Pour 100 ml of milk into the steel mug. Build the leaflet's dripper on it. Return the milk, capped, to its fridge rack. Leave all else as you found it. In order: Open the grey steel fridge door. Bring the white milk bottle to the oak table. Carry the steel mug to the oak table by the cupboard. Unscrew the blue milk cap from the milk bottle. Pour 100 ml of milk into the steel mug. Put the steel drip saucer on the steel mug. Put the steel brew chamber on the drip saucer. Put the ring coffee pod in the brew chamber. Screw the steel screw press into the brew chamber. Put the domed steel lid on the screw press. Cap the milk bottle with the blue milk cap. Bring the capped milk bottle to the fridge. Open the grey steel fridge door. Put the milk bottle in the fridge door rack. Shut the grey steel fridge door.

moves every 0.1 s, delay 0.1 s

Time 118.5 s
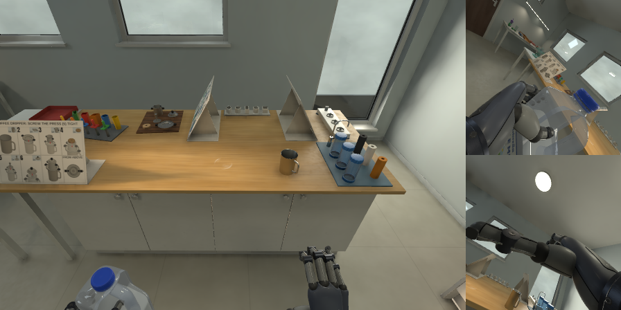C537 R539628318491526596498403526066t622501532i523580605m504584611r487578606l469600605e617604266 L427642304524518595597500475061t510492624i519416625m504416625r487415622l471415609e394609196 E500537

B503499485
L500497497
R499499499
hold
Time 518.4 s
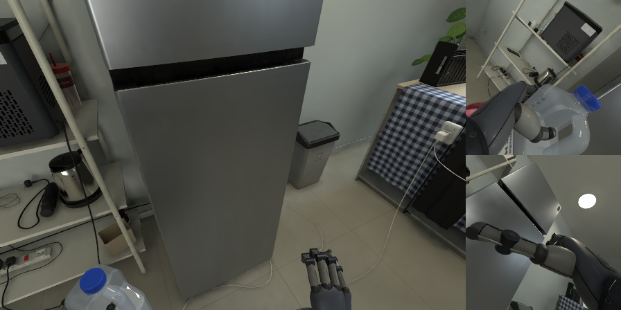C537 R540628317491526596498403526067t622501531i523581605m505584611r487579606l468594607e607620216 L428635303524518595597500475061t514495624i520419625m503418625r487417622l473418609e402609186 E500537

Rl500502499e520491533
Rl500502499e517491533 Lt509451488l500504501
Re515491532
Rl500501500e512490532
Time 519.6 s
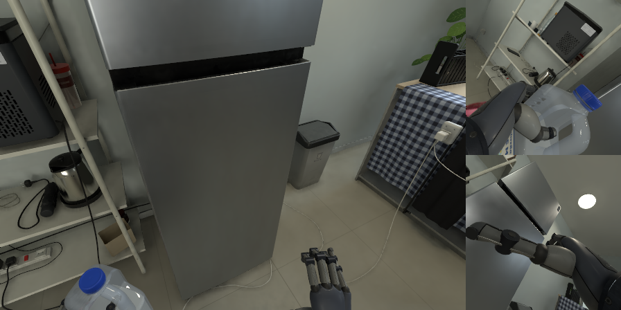C537 R538626318493525597498403525067t622501531i523581605m505584611r487579606l468598605e616611255 L428635304524518595597500476061t515495624i520418625m503418625r487417621l472418609e402609186 E500537

R465468523503508500500e464526522
R465468523503508500500e460524523
R466468522503508500500e456521524
R466469522504508500500e453518525
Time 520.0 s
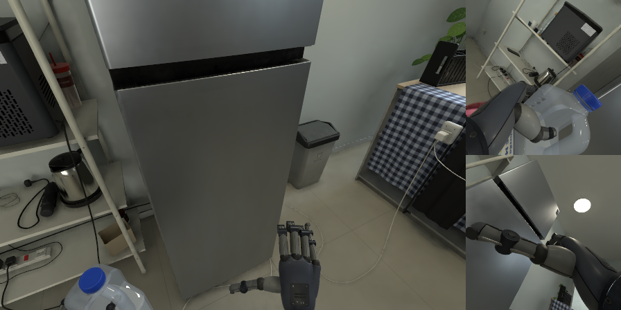C537 R524612328505521598501402521067t622501531i523581605m505584611r487579606l468599605e599622265 L428635303524518595597500476061t515495624i520418625m503418625r487417621l472418609e402609186 E500537

R466469522504508500500e451514526
R466468523503508500500e449509526
R466468523503508500500e448504526 Lt507451489l501503500
R466469522504506500500e453497527
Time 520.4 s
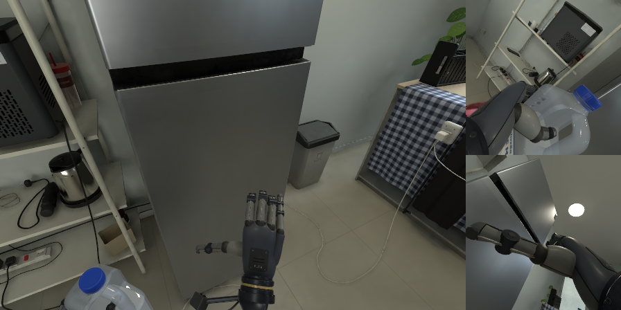C537 R509599338517516597503401516067t622501531i523581605m505584611r487579606l468599605e577626276 L428635303524518595597500476061t514495624i520418625m503418625r487417621l472418609e402609186 E500537

R467469522504501500500e464488530
R469469522503494500500e476484529
R470469522503488500500e488483525
R471469522503484501500e494481523 Lt508451488l500504501
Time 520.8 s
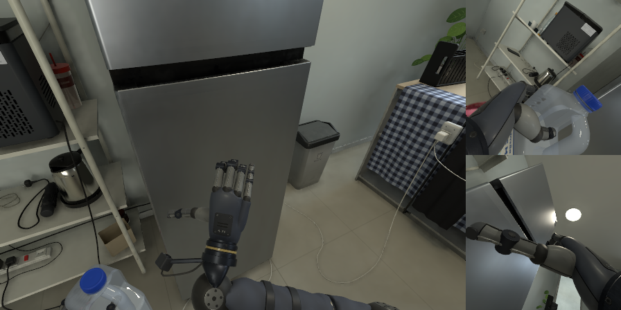C537 R495585348516511598503401511067t622501531i523581605m505584611r487579606l468599605e565620288 L428635303524518595597500476061t514495624i520419625m503418625r487417621l473418609e402609186 E500537

R471468522503482501500 L501497499
R470468522504481500500
R470469522504482500500 Ll500503500
R470469522503482500500
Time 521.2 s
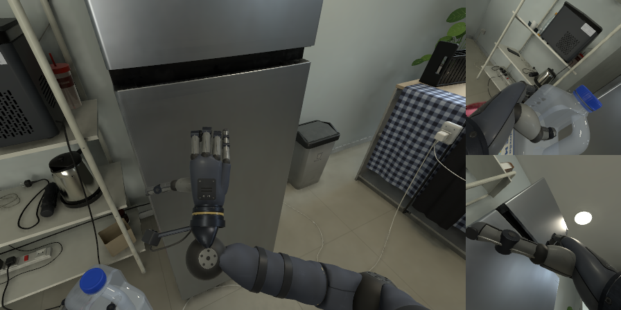C537 R481572358491506599501400506067t622501531i523581605m504584611r487579606l468599605e563611298 L428635304524518595597500475061t514495624i520419625m503418625r487417621l472418609e402609186 E500537

R470469523503482500500
R471469523503482500500e495470522
R471469523503482500500
R477475519503485500500
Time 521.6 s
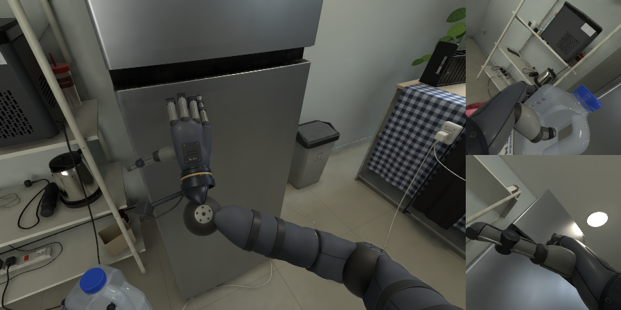C537 R466558368467502594500400502067t622501531i523581605m504584611r487579606l468599605e559599307 L428635304524518595597500476061t514495624i520419625m503418625r487417621l472418609e402609186 E500537

R489487509
R498497501500497500500
hold
hold
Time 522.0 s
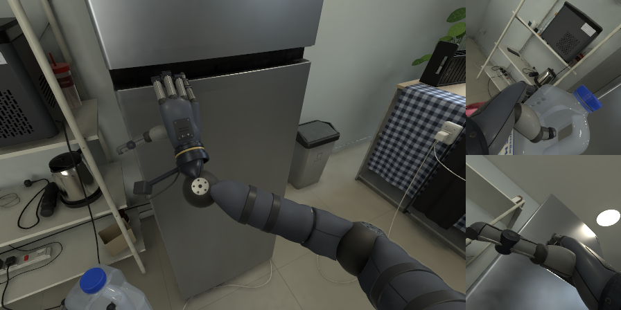C537 R461553372457501590500400500067t622501531i523581605m504584611r487579606l468599605e558596308 L428635304524518595597500476061t514495624i520419625m503418625r487417621l472418609e402609186 E500537

R495499512501500501500
R489499524
R487499528
R488500527e482485506
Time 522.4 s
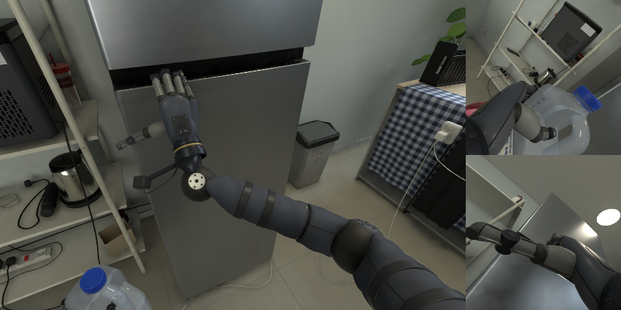C537 R458553378457499590500400500067t622501531i523581605m504584611r487579606l468599605e553593310 L428635303524518595597500476061t514495624i520419625m503418625r487417621l472418609e402609186 E500537

R489500525e483480508
R489500523e484477508
R493504516e489483505
R497505509e494490503
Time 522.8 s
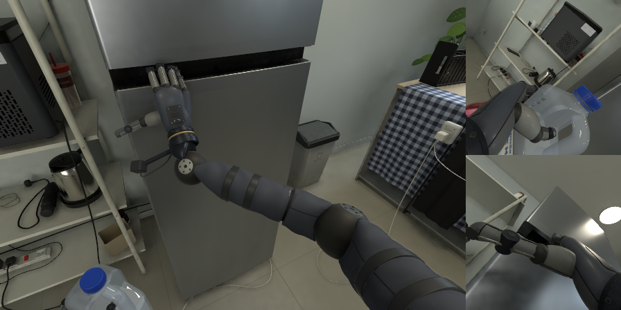C537 R453554389457499590501400499066t622501531i523581605m504583611r487579606l468599605e546585312 L428635304524518595597500476061t514495624i520419625m503418625r487417621l472418609e402609186 E500537

R498508504e498494501
R500509501e500497501
R501506500l499502499
R501504500l499502499
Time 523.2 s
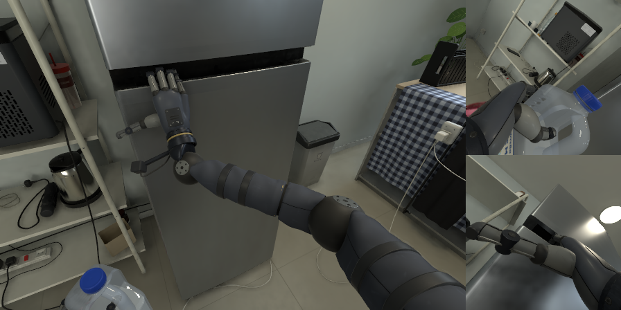C537 R452557391457499590500400499066t622501531i523581605m505584611r487579606l468600604e545584313 L428635304524518595597500475061t514495624i520419625m503418625r487417621l472418609e402609187 E500537

hold
Rl499499500
R502502499l500496502
R503502497l500495503 Lt509450488l500504501
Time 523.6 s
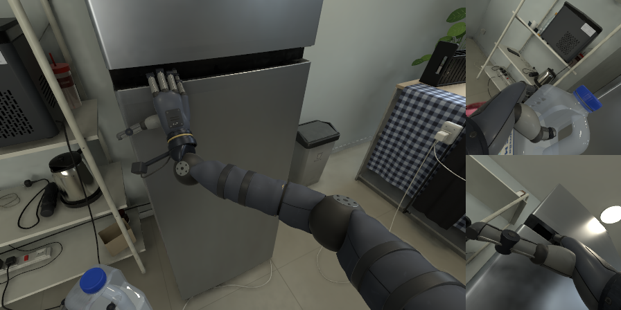C537 R452558391457500590500400500066t622501531i523581605m505584611r487579606l467602603e546584313 L428635304524518595597500475061t514495624i520419625m503418625r487417621l472418609e402609186 E500537

R504502495499499501500l500494503e507499501
R506503491499498501500l501494503e512498502
R508504487500497501500l501493503e516502501 Ll500502500
R512504479500495501500r500499499l501496502
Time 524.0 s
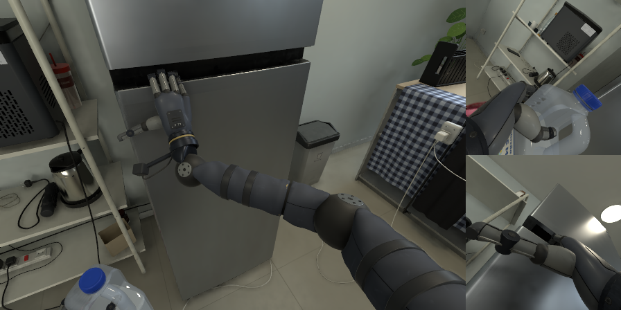C537 R454558388456501590499400501067t622501531i523582606m505584611r487580607l469599605e550583314 L428635303524518595597499475061t515495624i520418625m503418625r487417621l472418610e402609186 E500537

R518502469501492502500l500498501
R525501458502490503500i500497498l499499501
R531501452503489503500l498498501
R532502457502488503500l497498501
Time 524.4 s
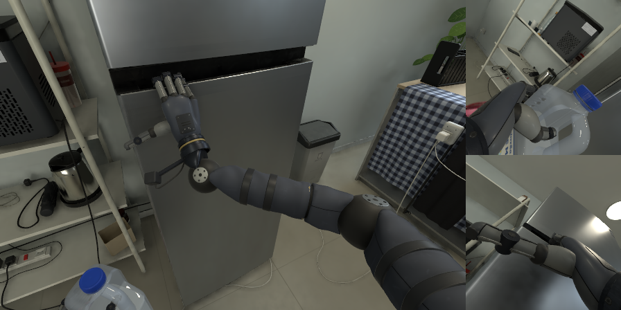C537 R460558377446502584499400501068t622501532i523583607m505584611r487580607l469600605e566586313 L428635304524518595597500475061t514495624i520418625m503418625r487417621l472418609e402609187 E500537

R529503465501487502500l497500500e546501490
R528504468500487501500l498501499e545496489
R531503469499487501500l499501499
R535503468500487501500i500499499
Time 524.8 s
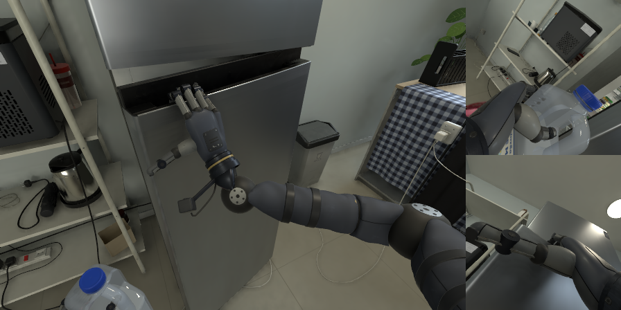C537 R472558361432501573499400500067t622501532i523582606m505584611r487580606l467602604e586585308 L428635303524518595597499475061t514495624i520418625m503418625r487417621l472418609e402609186 E500537

R537503468500488502500l501499501
R538503470499488502500i500498499l501498501
R538503472499487501500i500498499l501497501e544490474
R538502474500487501500l500495502e541485474
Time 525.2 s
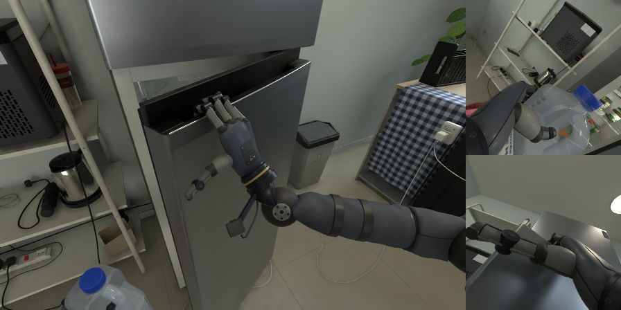C537 R487558348421500561500400500067t622501532i524581605m505584611r487579606l469602603e605582298 L428635304524518595597500475061t514495624i520418625m503418625r487417621l472418609e402609187 E500537

R539501476500487501500l499495503e538484472
R541501477499489501500l498494503e536484469
R542502478499491501500l497494503e533484467
R543502480499492501500e531483465
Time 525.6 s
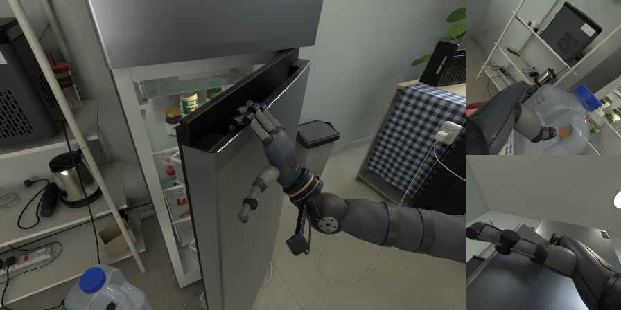C537 R503558337412500548499400500066t622501532i524580605m505584611r487579606l468599605e621574285 L428635304524518595597500475061t514495624i520418625m503418625r487417621l472418609e402609187 E500537

R544503483499492501500l498494503
R544503485499492501500l500494503
R544503486499492501500l502494502
R545503488499492501500l504495502
